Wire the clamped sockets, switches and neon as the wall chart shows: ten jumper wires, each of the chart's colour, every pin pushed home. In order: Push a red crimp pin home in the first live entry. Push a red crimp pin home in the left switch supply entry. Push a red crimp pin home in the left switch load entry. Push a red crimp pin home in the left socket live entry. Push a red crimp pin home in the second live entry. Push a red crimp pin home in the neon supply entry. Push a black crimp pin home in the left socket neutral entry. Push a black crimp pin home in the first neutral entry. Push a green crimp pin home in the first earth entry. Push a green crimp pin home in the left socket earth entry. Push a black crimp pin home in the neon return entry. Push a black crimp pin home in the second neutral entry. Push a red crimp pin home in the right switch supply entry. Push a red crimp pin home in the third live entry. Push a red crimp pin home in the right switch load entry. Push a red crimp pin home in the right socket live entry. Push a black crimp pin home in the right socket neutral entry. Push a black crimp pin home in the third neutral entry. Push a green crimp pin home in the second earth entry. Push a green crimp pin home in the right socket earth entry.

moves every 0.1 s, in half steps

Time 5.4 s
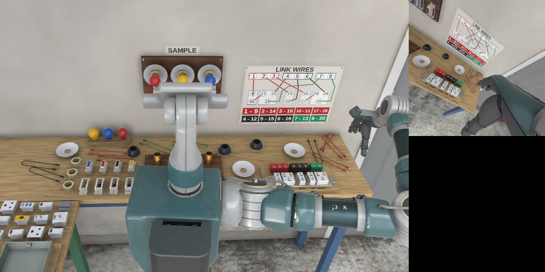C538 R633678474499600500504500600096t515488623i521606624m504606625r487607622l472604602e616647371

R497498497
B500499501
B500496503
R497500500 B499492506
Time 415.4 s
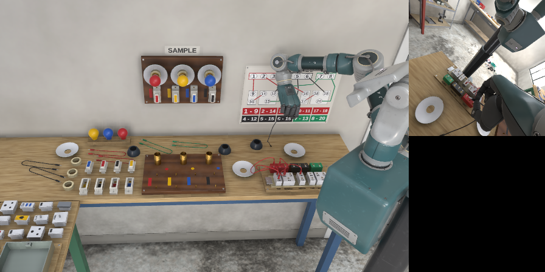C538 R595709544499600499529499404000t517539606i519552608m506545562r489543556l478542551e649638524

R497578418483498560500e612572503
R509576408482500567500e631584492
R512578411481500568500
R509582414479500567500
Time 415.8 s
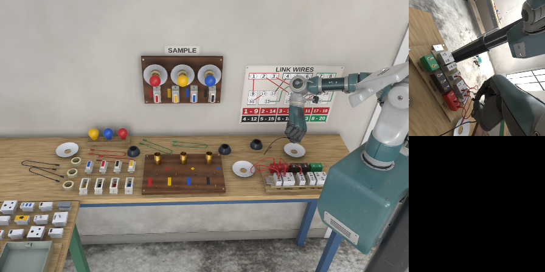C538 R595725526454588485530500405000t517539606i519552608m506545562r489543556l478542551e672653523

R508582418481500565500
R508576426483500557500
R509564439486500548500
R507548456490500535500
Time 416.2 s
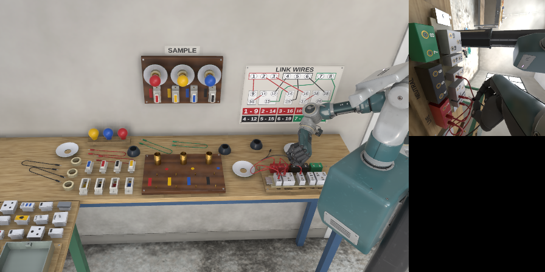C538 R595738513428565477531500405000t517539606i519552608m506545562r489543556l478542551e685666518

R504532470493500524500
R501514482
hold
R500498497
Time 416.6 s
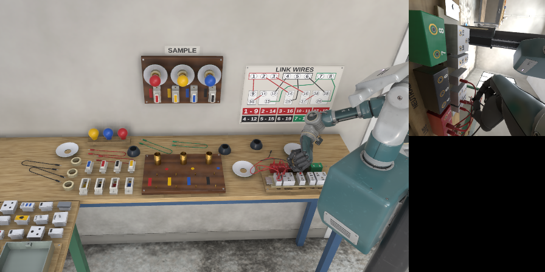C538 R595742509421556475530500405000t517539606i519552608m506545562r489543556l478542551e686669517

R500498497500500500500
hold
hold
hold
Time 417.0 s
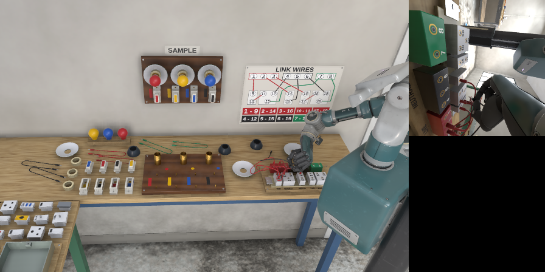C538 R595742509421556475530500405000t517539606i519552608m506545562r489543556l478542551e686669517

hold
hold
hold
hold
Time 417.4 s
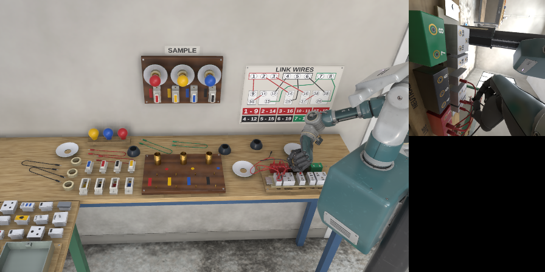C538 R595742509421556475530500405000t517539606i519552608m506545562r489543556l478542551e686669517

hold
hold
hold
hold
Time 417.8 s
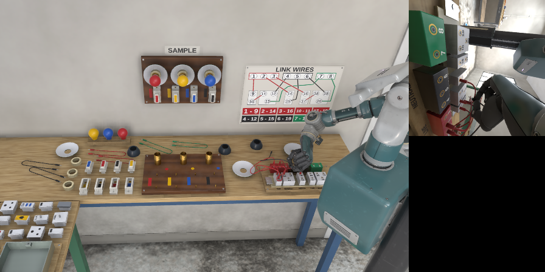C538 R595742509421556475530500405000t517539606i519552608m506545562r489543556l478542551e686669517

hold
hold
hold
hold
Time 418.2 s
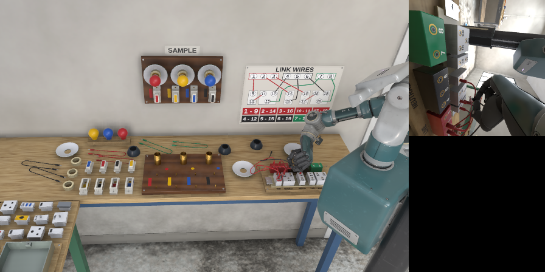C538 R595742509421556475530500405000t517539606i519552608m506545562r489543556l478542551e686669517

hold
hold
hold
hold
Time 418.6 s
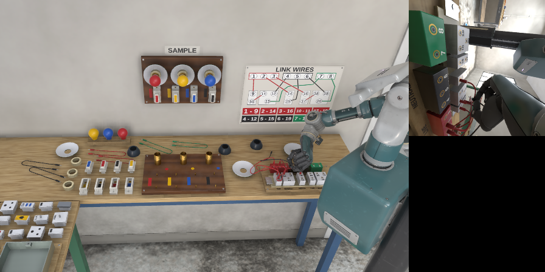C538 R595742509421556475530500405000t517539606i519552608m506545562r489543556l478542551e686669517

hold
hold
hold
hold
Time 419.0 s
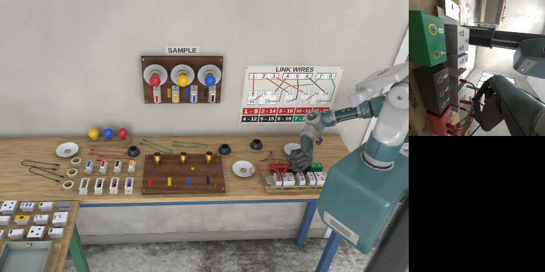C538 R595742509421556475530500405000t517539606i519552608m506545562r489543556l478542551e686669517

hold
hold
hold
hold
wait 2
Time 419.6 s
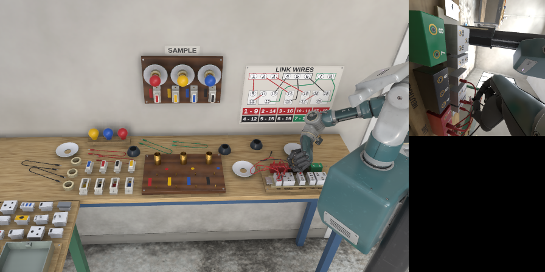C538 R595742509421556475530500405000t517539606i519552608m506545562r489543556l478542551e686669517

hold
hold
hold
hold
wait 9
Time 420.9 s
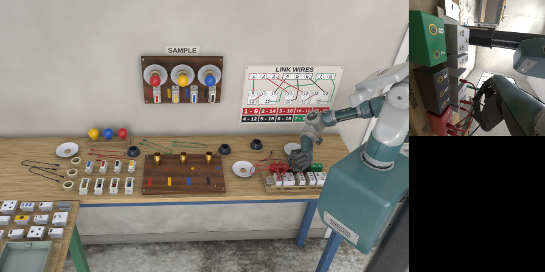C538 R595742509421556475530500405000t517539606i519552608m506545562r489543556l478542551e686669517

hold
hold
hold
hold
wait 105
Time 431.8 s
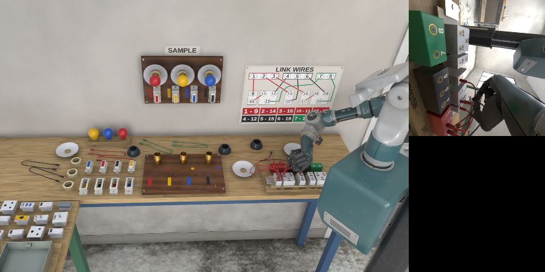C538 R595742509421556475530500405000t517539606i519552608m506545562r489543556l478542551e686669517

R501502499497500509500
R504504499494500517500
R506506500490500524500
R506508500489500528500
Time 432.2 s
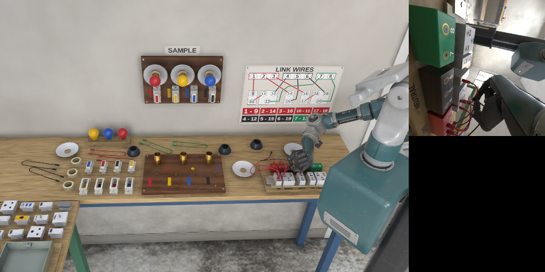C538 R596742509416546472530499405000t517539606i519552608m506545562r489543556l478542551e687671517

R507510499486500531500
R507510499487500530500
R506512500490502524500
R503512500493502518500
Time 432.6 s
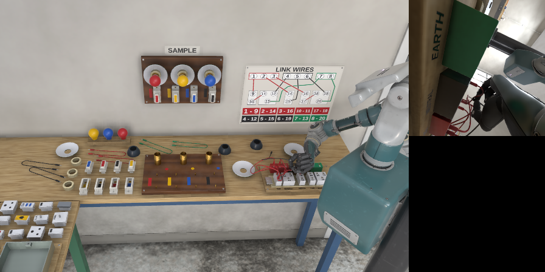C538 R597744510408525470530496405000t517539606i519552608m506545562r489543556l478542551e685676517

R503512497496500513500
R501510496499500507500
hold
R500500497500500500500
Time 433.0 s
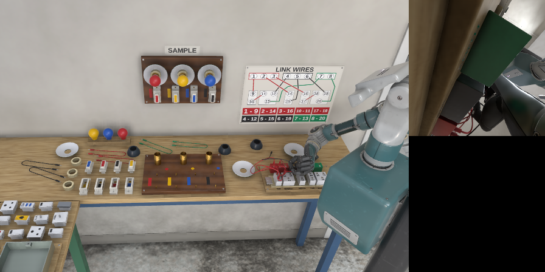C538 R597746510407518470530496405000t517539606i519552608m506545562r489543556l478542551e684679517

R500500497
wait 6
R500500497
R500504497
R499508496
